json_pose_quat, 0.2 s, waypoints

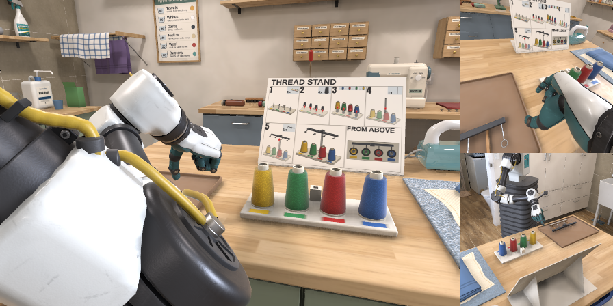R 454 -467 108, 46 9 -88, 30 -95 6, 38, tips 15 10 124, 15 83 125, 6 43 74, -10 40 66, -22 39 60. Base. Camera -147 -407 317, 94 -22 -28, -23 -97 -2
{"arm": {"position": [0.454, -0.467, 0.108], "rotation": [0.009, -0.958, -0.157, -0.240], "gripper": 0.038, "thumb": [0.015, 0.010, 0.124], "index": [0.015, 0.083, 0.125], "middle": [0.006, 0.043, 0.074], "ring": [-0.010, 0.040, 0.066], "little": [-0.022, 0.039, 0.060]}, "base": [0.000, 0.000, 0.000]}

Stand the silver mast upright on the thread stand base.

{"arm": {"position": [0.459, -0.433, 0.097], "rotation": [0.028, -0.945, -0.238, -0.221], "thumb": [0.015, 0.009, 0.124], "middle": [0.006, 0.044, 0.073], "little": [-0.021, 0.039, 0.060]}}
